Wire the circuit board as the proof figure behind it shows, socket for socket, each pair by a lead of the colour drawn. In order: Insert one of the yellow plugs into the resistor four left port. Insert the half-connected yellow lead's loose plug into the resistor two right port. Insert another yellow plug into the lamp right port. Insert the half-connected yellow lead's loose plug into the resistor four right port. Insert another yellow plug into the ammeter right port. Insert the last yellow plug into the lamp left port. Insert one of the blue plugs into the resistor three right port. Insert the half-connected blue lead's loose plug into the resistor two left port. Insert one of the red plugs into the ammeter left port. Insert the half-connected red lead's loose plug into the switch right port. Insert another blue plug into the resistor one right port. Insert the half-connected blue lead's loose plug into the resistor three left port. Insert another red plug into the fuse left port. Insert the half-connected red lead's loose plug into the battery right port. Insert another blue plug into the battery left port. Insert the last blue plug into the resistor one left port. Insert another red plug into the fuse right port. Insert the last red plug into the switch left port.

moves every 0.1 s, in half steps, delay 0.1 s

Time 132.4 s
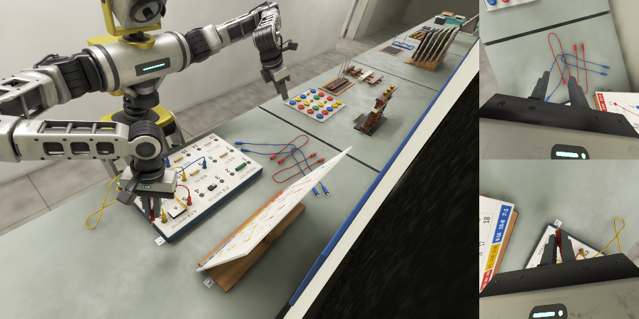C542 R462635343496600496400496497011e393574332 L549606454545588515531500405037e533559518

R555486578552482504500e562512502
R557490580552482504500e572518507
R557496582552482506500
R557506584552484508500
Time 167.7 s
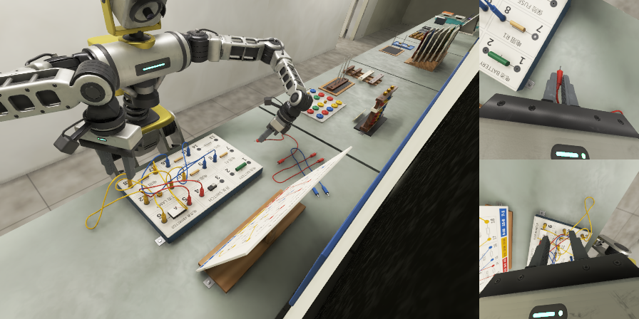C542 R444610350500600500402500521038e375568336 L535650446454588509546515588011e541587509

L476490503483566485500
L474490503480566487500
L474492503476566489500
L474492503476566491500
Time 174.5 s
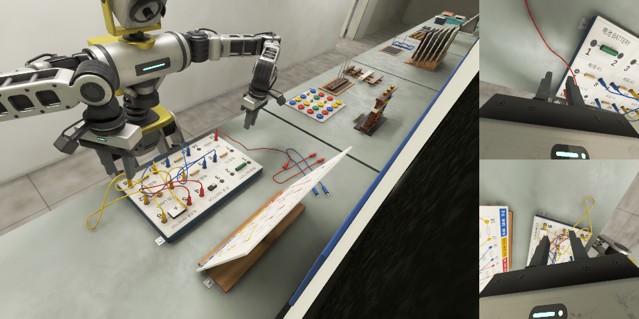C542 R444610350500600500402500521038e375568336 L525636446495600500442497419028e538584517

L579494485471530467500
L579496485469530469503
L581496485469530471500
L583496485467530471500
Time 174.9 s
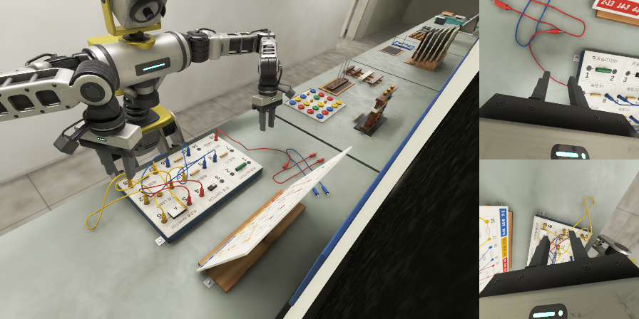C542 R444610350500600500402500521038e375569336 L541635443516596477424497435036e534585526

L583496485469528473500
L575496487471524477500
L552498492481516485500
L530500495488508492503
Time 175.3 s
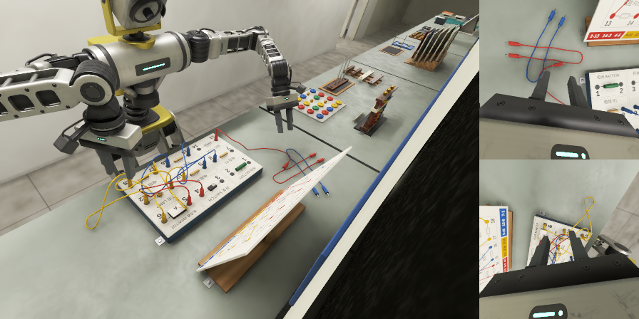C542 R444610350500600500402500521038e375569336 L558634440526585454413499451036e527585535

L512500496494504496500
L504500500
hold
hold
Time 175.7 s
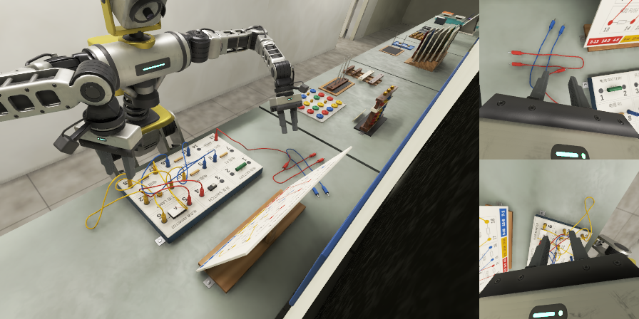C542 R444610350500600500402500521038e375569336 L561634440527582450412500453039e526585536

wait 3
L524498489492496494500
L553494476483492485500
L581484463471490475500
L600474454463490469500
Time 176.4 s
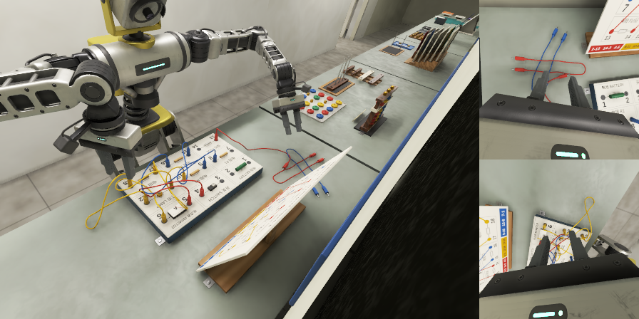C542 R444610350500600500402500521038e375568336 L566633437532578446413502450039e527585536

L604462452459496464500
L594456453459502462500e519504477
L576452455459512460500e513510478
L556452454463522463500e513518478
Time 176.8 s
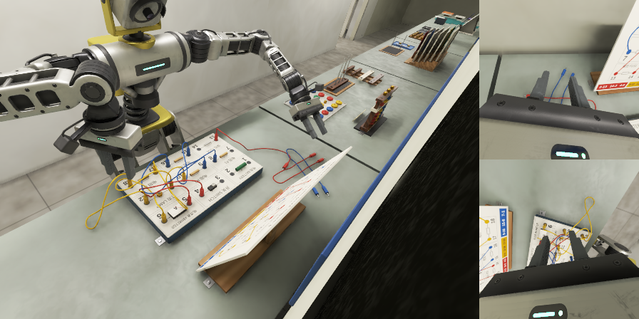C542 R444610350500600500402500521038e375569336 L587627428550550429416508446039e530587531

L530466459471530467500
L509474462477538469500
L487494469485546475500e517492471
L469510477495552482500
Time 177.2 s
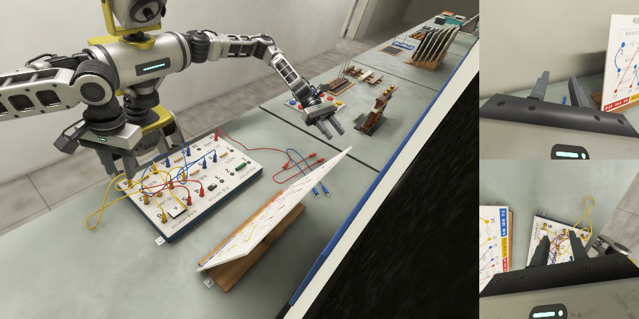C542 R444610350500600500402500521038e375569336 L594619418541521411409519462039e534589526

L452536488506554490500
R500500500 L446548500514552495500
L443562516522550499500
L443568528526548503500
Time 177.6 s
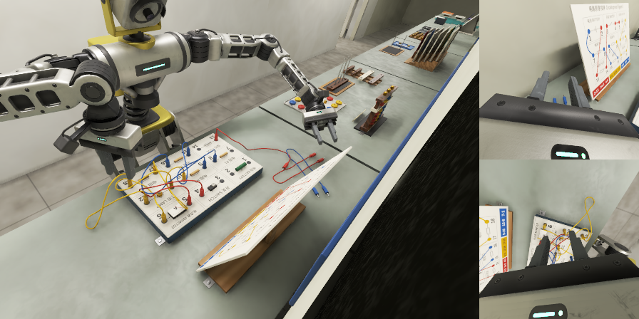C542 R444610350500600500402500521038e375569336 L585625416507520402404528499039e537587519

L446572540532546507500
L448574548536542511500
L454572554538536513500e511490470
L458568554538530511500e511496472
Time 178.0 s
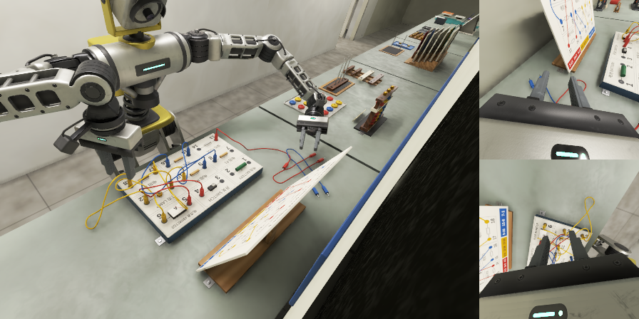C542 R444610350500600500402500521038e375569336 L574641424474541413409519536039e539587514

L466558545532524509500e505508482
L475552531524516509500e505516482
L485534513512508504500e502510488
L494518502e500504494
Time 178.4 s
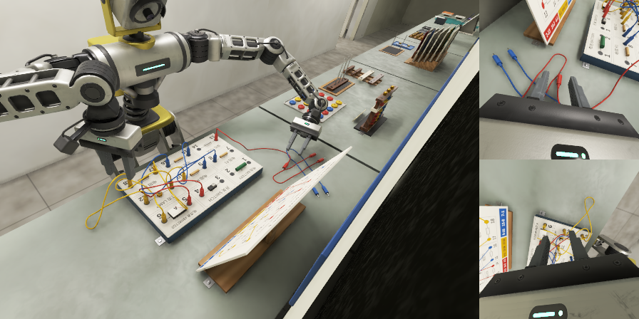C542 R444610350500600500402500521038e375569336 L567654433456556430416502554039e540588510

L498508498502500500500
hold
L500500500500500500500
hold
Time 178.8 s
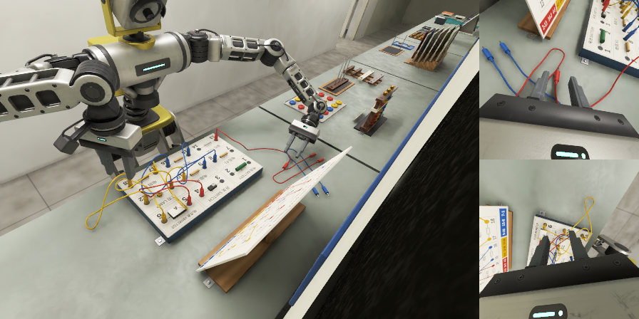C542 R444610350500600500402500521038e375569336 L566656434455558432417500555039e541588508

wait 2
L492512490500500500486
L483526481500498500479
L481540479
L485546481
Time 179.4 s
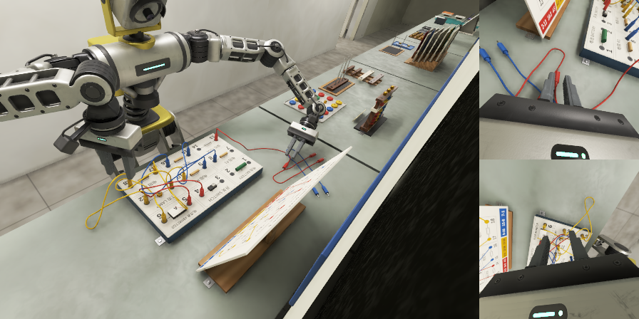C542 R444610350500600500402500521038e375569336 L564659432455557432417500555018e541589508

L490536488
L496520494
L500508498
hold
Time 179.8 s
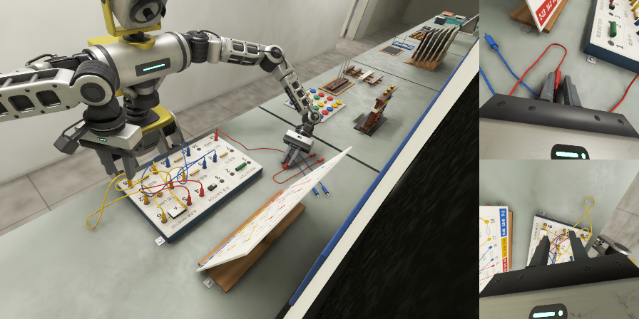C542 R444610350500600500402500521038e375569336 L562666429455557432416500555018e541593505

hold
L500502500500500500482
hold
hold
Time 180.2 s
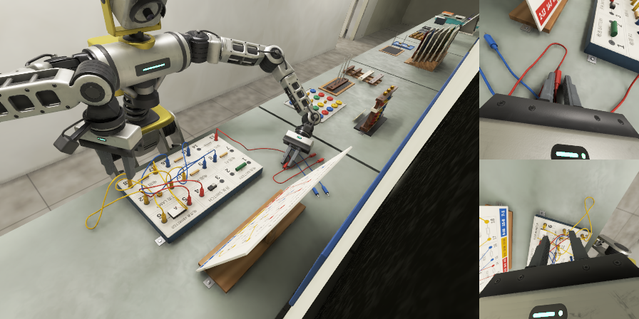C542 R444610350500600500402500521038e375569336 L562666429455557431416500555011e541593505

hold
hold
hold
L498476500502502498500
L492450500508504494500
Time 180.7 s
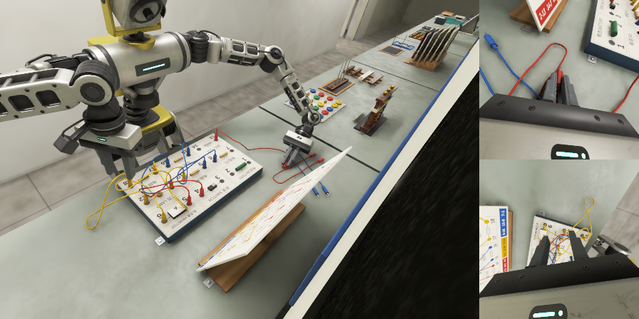C542 R444610350500600500402500521038e375569336 L562666429455557431416500555011e541593505

L476430495522508489500
L458428490537514481500e495434522
L448440486545516476500e498446506
L446458486547514472500e501450486
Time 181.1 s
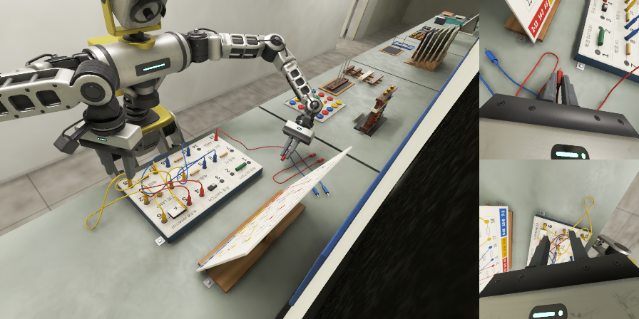C542 R444610350500600500402500521038e375569336 L557654428457570444420498560011e541582509

L443468482547510470500e505456464
L441472480547508468500
L441474476545508466500
L441474476545506466500e501450410
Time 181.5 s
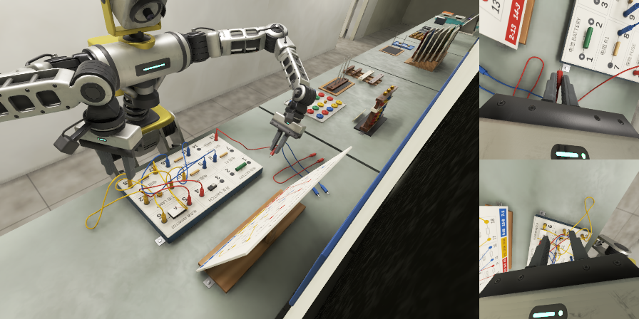C542 R444610350500600500402500521038e375569336 L543645423474594480425493565011e541568499

L439474474543504464500
L435476470541504464500
L431476463541504462500
L429476459540504459500
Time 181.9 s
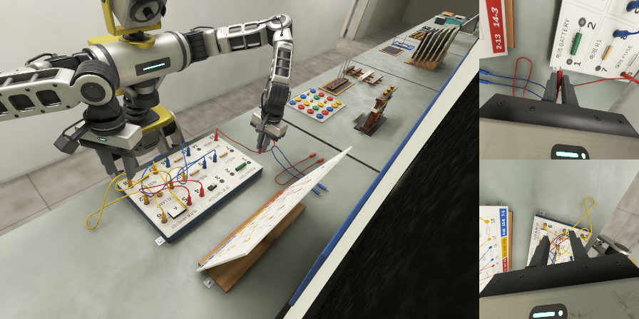C542 R444610350500600499402500521038e375568336 L531640418497600508425493566011e540560481

L428480457538504457500
L426490455534504459500
L436520458527504465500
L451550466519504475500e426536395
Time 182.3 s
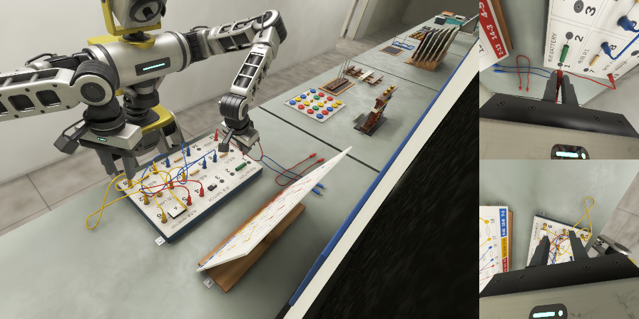C542 R444610350500600499402500521038e375568336 L516636409528590534426497567011e525554450

L473564481511502486500
L490560494
L500540500
L500520500
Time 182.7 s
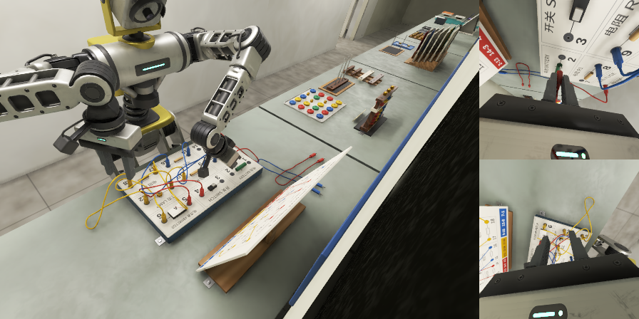C542 R444610350500600500402500521038e375569336 L509648404539582542426500568011e515562434

L500508500
hold
hold
hold
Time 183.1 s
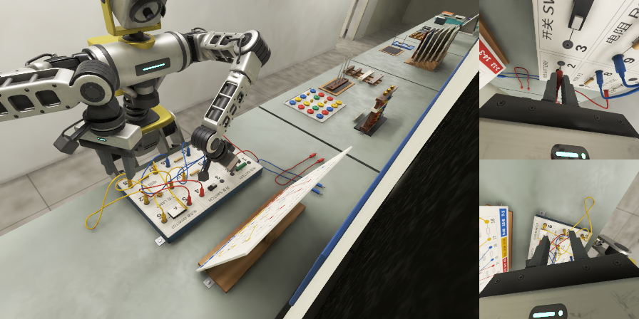C542 R444610350500600500402500521038e375569336 L509650405539582542426500568011e515563434

hold
L500502498
L498504498
L498508498
L500510500
L500510500
